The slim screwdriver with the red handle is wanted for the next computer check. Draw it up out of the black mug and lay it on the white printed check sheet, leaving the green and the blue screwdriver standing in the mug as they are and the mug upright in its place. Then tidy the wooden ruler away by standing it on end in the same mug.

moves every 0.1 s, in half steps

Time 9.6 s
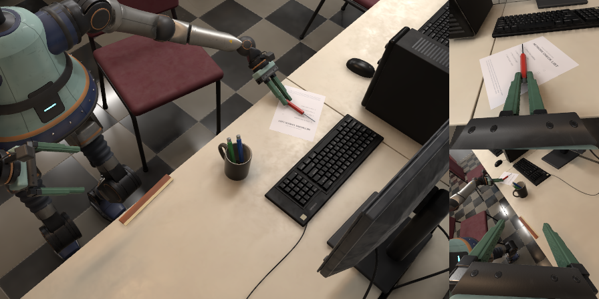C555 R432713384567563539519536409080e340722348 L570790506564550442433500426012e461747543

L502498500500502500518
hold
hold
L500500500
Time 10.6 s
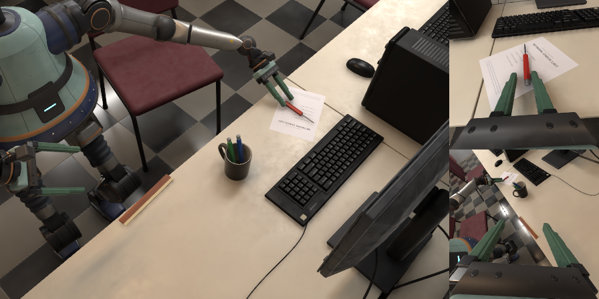C555 R433714385567563539519536409077e341722348 L570790506563550441432500427030e462746543

R517558513490482497491 L494456506
R526586520486474495500 L489440511
R534608525481466493493 L483432515
R536616527479462494500 L472430524
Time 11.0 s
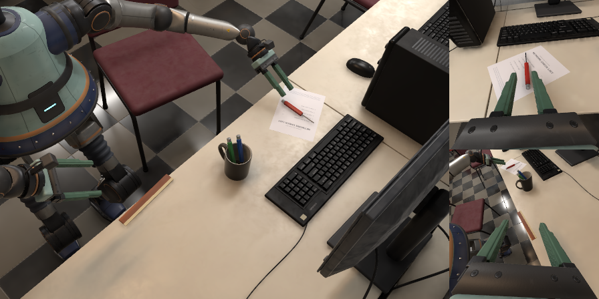C555 R438732389561565545538526411061e343731351 L567778508564550441432500426030e459741551

R536616527479462494493 L464430531
R534616527479464494500 L461432535
R534618527479464494500 L463438535e462488531
R536618527479462494500 L470452528e471496518
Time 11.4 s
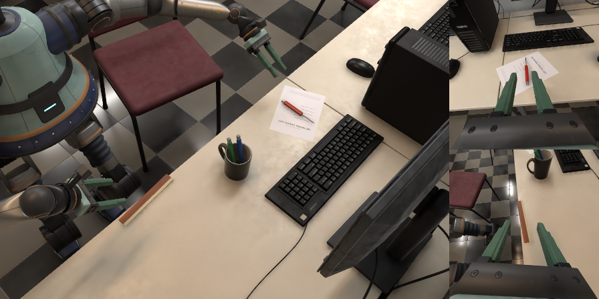C555 R446758395550570551563511423054e350740357 L559763515564550441432500426030e450736561

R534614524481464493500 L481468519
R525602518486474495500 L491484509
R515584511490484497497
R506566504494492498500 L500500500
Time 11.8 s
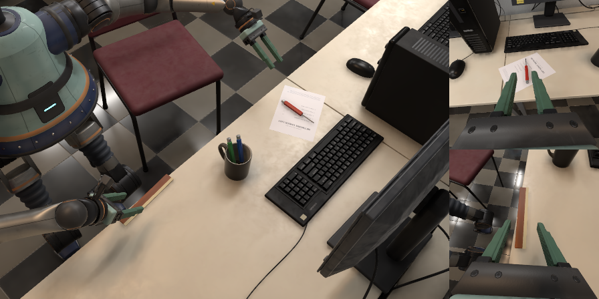C555 R451780399541574553578501438054e357746362 L556758518564550441432500426030e448735562

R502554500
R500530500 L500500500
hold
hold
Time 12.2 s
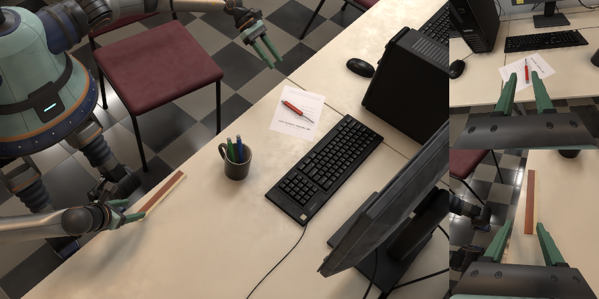C555 R452787400541574553579500439051e356748364 L556758518564550441432500427030e448735562

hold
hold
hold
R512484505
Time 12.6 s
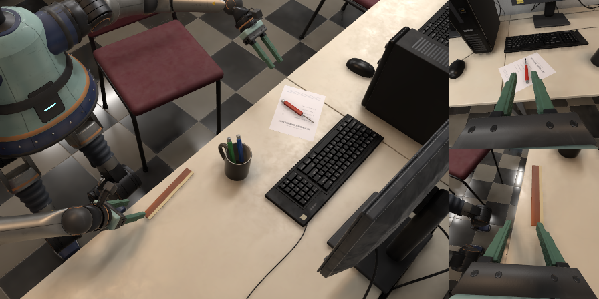C555 R452787400541574553579500438051e356748364 L556758518564550441432500427030e448735562

R529472510500498500500
R550482518500496500500
R562498523
R550514518500498500500
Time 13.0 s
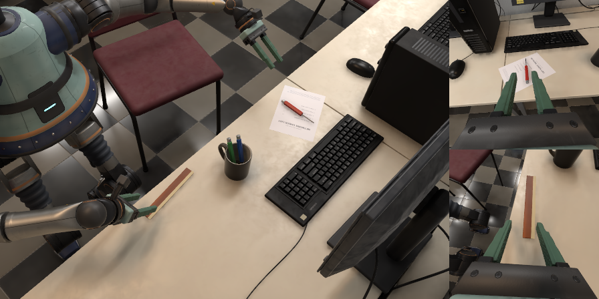C555 R461784403540574554580501440051e367746367 L556758518564550441432500426030e448735562

R529522510
R512516505
hold
hold
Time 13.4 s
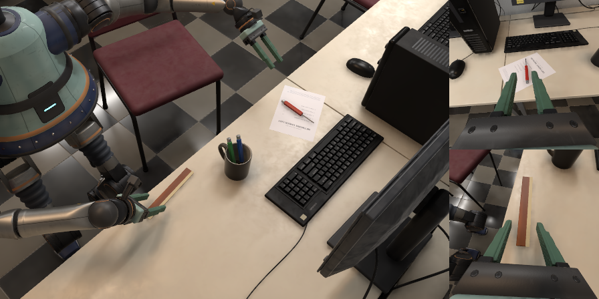C555 R465787405540574554580500440051e371746369 L556758518564550441432500426030e448735562

hold
R500502498500500500492
R500506498
R502508500
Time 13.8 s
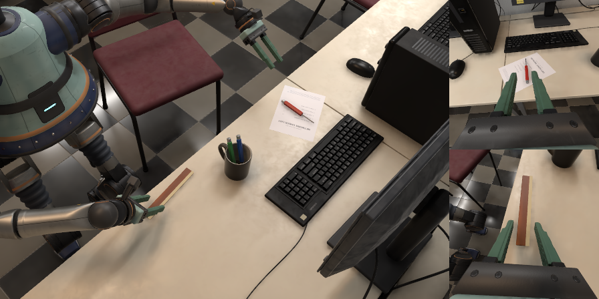C555 R465788404540574554580500440043e371746369 L556758518564550441432500427030e448735562

R502510502
R502512500
R500512498
R500510500
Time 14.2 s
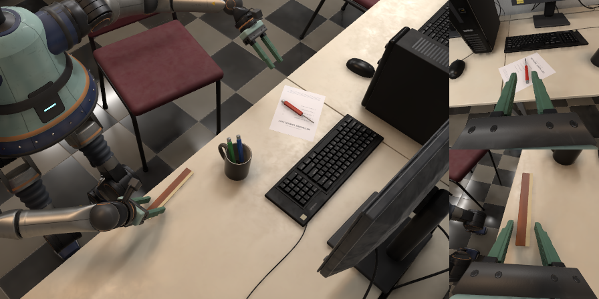C555 R465791405540574554580500441043e371747370 L556758518564550441432500427030e448735562

R500510500
R500512500
R500512500
R500512500
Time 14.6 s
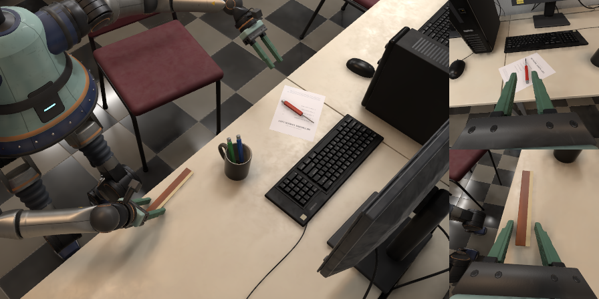C555 R466792404540574554580500440044e371747370 L556758518564550441432500427030e448735562

R500500500
hold
hold
hold
hold
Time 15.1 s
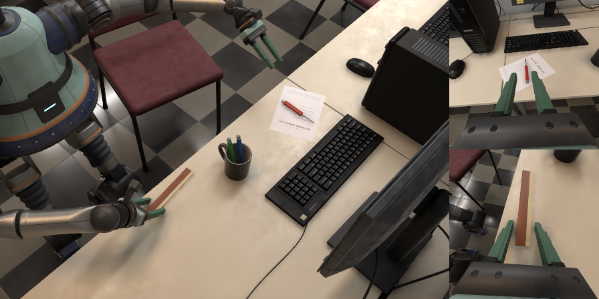C555 R466792405540574554580500440043e371747370 L556758518564550441432500427030e448735562

hold
hold
R500500500500500500460
R500498500500500500460
R500498500500500500460
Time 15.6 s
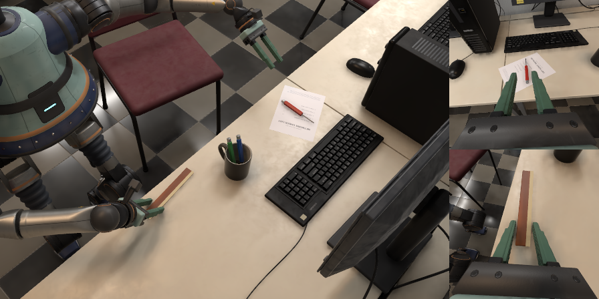C555 R466792405540574554580500440030e371747370 L556758518564550441432500427030e448735562

R500500500500500498466
hold
R500500500500500500500
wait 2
R500474500
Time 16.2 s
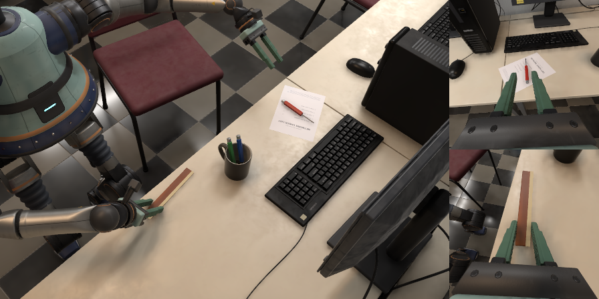C555 R466792405540574554580500440029e371747370 L556758518564550441432500427030e448735562

R502446502498498498500
R510430505487486493500
R519428513479472486500
R530432522468458478500
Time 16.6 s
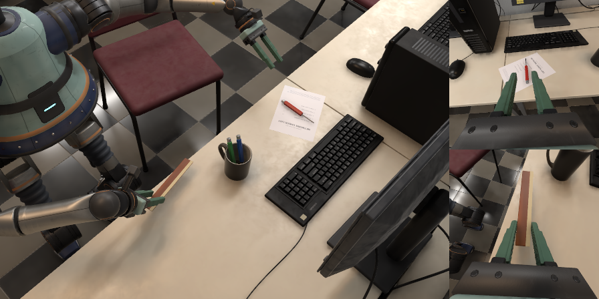C555 R468778406539576551586490450029e375741367 L556758518564550441432500427030e448735562

R538436525460448473500
R542438527456444469500
R542438525456444469500
R540438525458446469500
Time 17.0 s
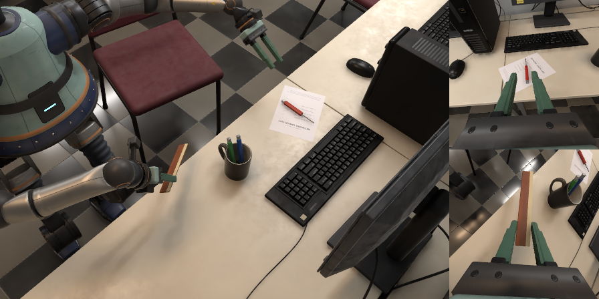C555 R477764412537583542592461496029e387730369 L556758518564550441432500426030e448735562

R542438525458446469500
R542438525456446469500
R544438525456446469500
R544436525458446469500
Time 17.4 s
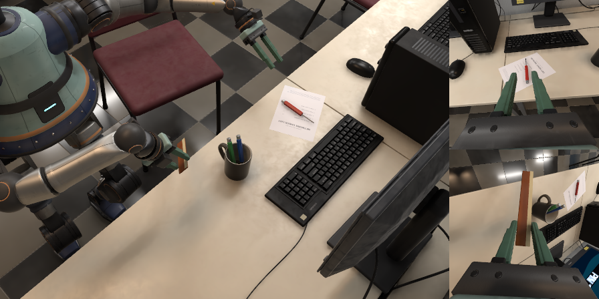C555 R486750417542585530572448547029e397717374 L556758518564550441432500426030e448735562

R544434527458444469500
R544436527456444469500
R544436527456444469500
R544434527456444469500
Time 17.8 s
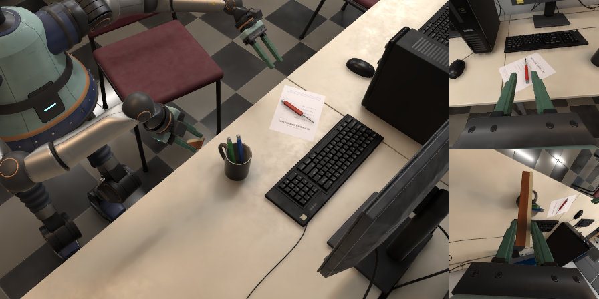C555 R496736423551583522531458585029e403705380 L556758518564550441432500426030e448735562

R544434529456444469500
R546434529458446469500
R544438527460448469500
R534448524466456475500
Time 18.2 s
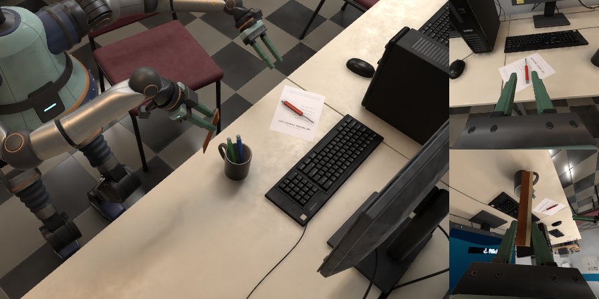C555 R506722429562576520485487598029e408696388 L556758518564550441432500426030e448735562

R523464516475470482500
R513480507487484491500
R504494502
hold
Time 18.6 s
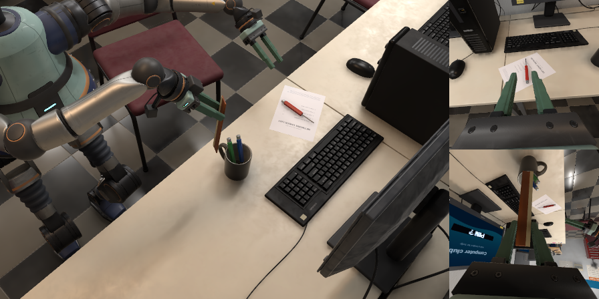C555 R509717431565573520470500595029e409693390 L556758518564550441432500427030e448735562

hold
R517516509501500492500e504526506
R533532516505500486500e507538510
R535542515505500486500e507528508
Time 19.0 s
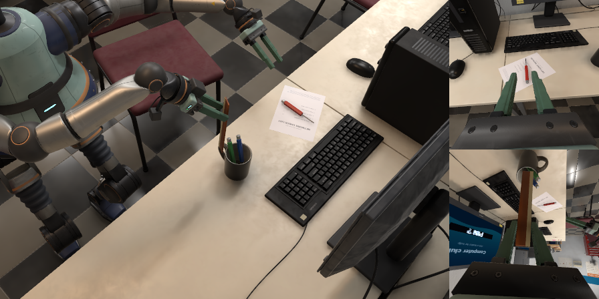C555 R513720433569570521470500595029e409698392 L556758518564550441432500426030e448736562

R525542510503500490500e502516502
R512546505502500494500e498516494
R504546500e498522494
R500544498
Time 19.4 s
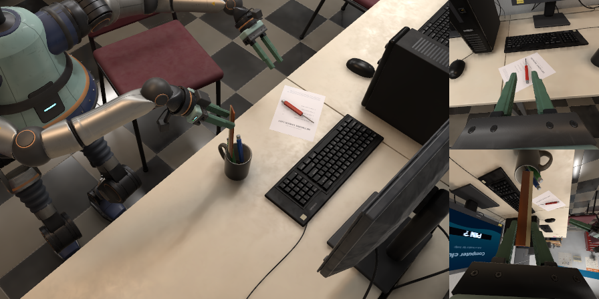C555 R516730435572566522470501595029e409702391 L556759518564550441432500426030e448736562

R500546500
R500554500
R502564500
R502562500
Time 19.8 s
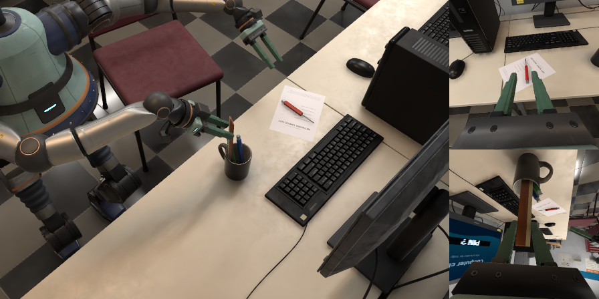C555 R516742435572566522470501595029e409708391 L556758518564550441432500427030e448736563

R500556500
R500544500
R500532500500500500521
R500516500
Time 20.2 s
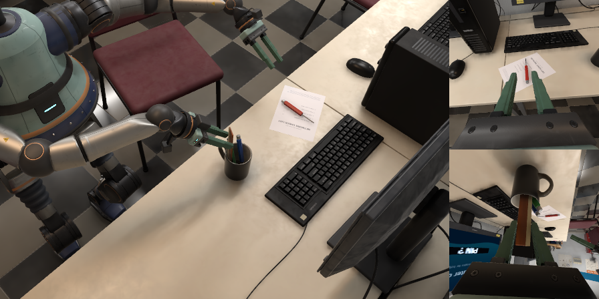C555 R516752435572566522470501595034e408713392 L556758518564550441432500427030e448736563

hold
hold
hold
hold
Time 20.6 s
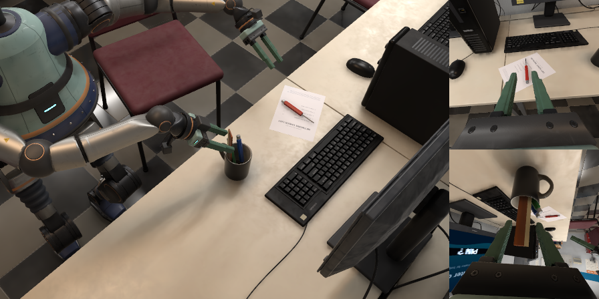C555 R516753435572566522470501595050e408713392 L556758518564550441432500427030e448736563

hold
R498498500500500500508
R481482493
R461464489500500500512
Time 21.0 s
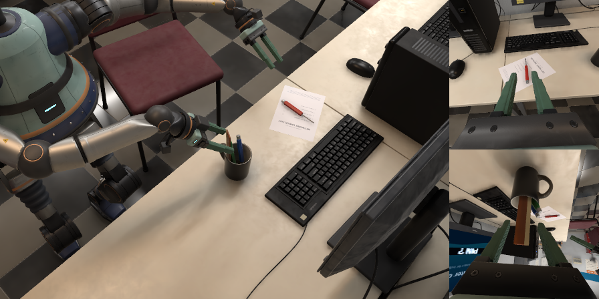C555 R515751434572566522470501595058e408713390 L556758518564550441432500427030e448736562

R449452486
R447444484e470486446
R444430482e470474448
R443424484e470464452
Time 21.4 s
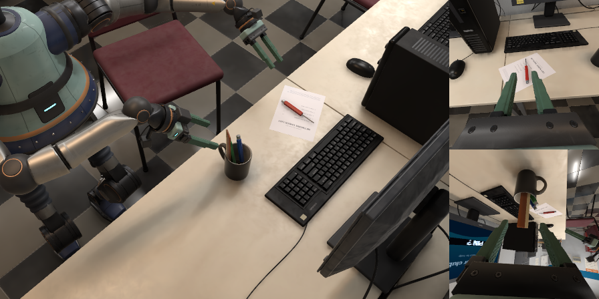C555 R503739430572565522470501596066e402708377 L556758518564550441432500427030e448735562

R453436488
R469454492
R484474495
hold
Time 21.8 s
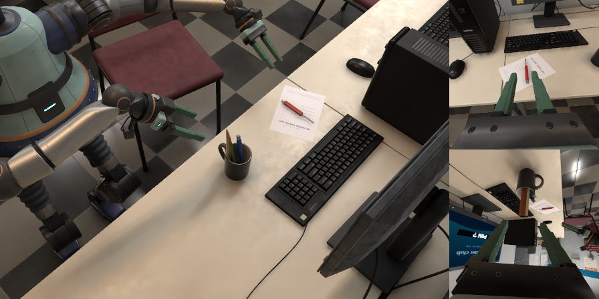C555 R496728428572566522470501595066e398703372 L556758518564550441432500427030e448735562

hold
hold
hold
hold
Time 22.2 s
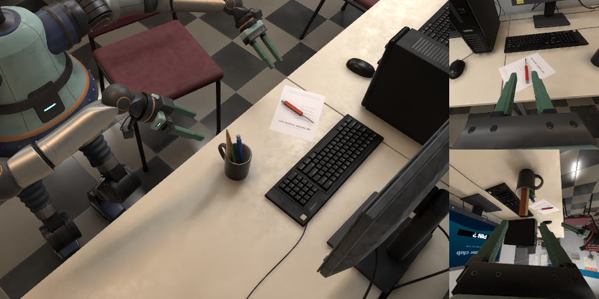C555 R496728428572566522470501595066e398702372 L556758518564550441432500427030e448735562

hold
hold
hold
hold
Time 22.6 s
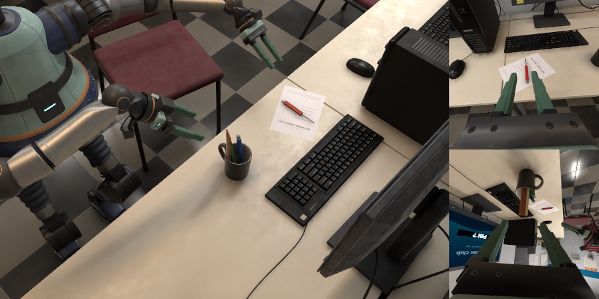C555 R496728428572566522470501595066e398702372 L556758518564550441432500427030e448735562

done
